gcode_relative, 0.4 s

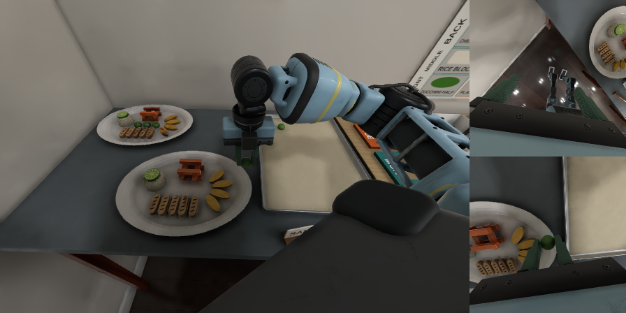R 446 -240 83, 0 0 -100, -49 -87 0, 28. L 374 256 310, -1 0 -100, 0 -100 0, 110. Base. Head -32 45. Camera 186 -43 425, 60 -37 -71, -53 -85 0

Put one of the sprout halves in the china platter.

T1 G91 G1 X29.7 Y94.4 Z-0.9 A0.1 B0.1 C4.6 S26.1
